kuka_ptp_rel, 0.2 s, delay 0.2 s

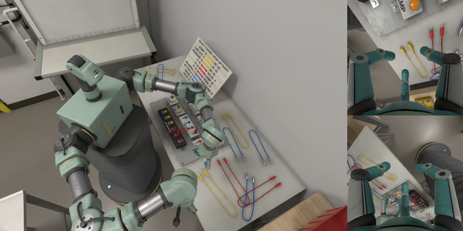R joints 108 36 -94 89 -116 120 31, 530 -203 235, -1 0 -100, -95 32 1, 59, tips 0 -45 147, 30 17 147, -29 17 147. L joints 89 14 -79 76 -137 125 76, 561 48 143, -1 0 -100, 54 84 0, 55, tips 0 45 146, 27 -16 134, -27 -16 134. Torso joints 325. Base. Camera 564 -352 1044, -23 52 -82, 91 41 0

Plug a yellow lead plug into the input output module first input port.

R: PTP_REL {A1 -0.06, A2 -0.05, A3 0.01, A4 -0.03, A5 0.00, A6 -0.06, A7 0.05}
R: GRIP(32.2)
R: SET_thumb({thumb_x 0.0, thumb_y 8.0, thumb_z 0.0})
R: SET_index({index_x 0.5, index_y -0.6, index_z 0.2})
R: SET_middle({middle_x -0.1, middle_y 0.5, middle_z 0.1})
L: PTP_REL {A1 0.12, A2 -0.68, A3 -0.33, A4 -1.40, A5 0.01, A6 -0.11, A7 -0.26}
L: GRIP(31.5)
L: SET_thumb({thumb_x 0.0, thumb_y -7.7, thumb_z -0.7})
